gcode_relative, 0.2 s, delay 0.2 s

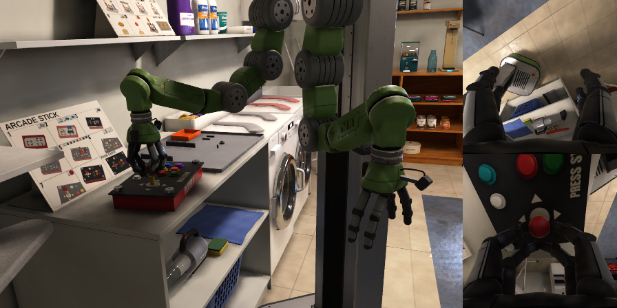R 539 -39 106, 0 0 -100, -81 58 0, 28, tips 18 -22 146, 18 22 146, -18 6 142, -18 -7 142. L 86 440 75, 0 0 -100, 92 39 0, 126, tips 18 74 147, 18 -74 147, -18 -74 147, -18 74 147. Base. Camera 568 1068 477, -24 -93 -29, -96 27 -5

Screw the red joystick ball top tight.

T1 G91 G1 X2.6 Y-7.7 Z-0.1 A0.4 B-0.1 C-23.6 S12.8
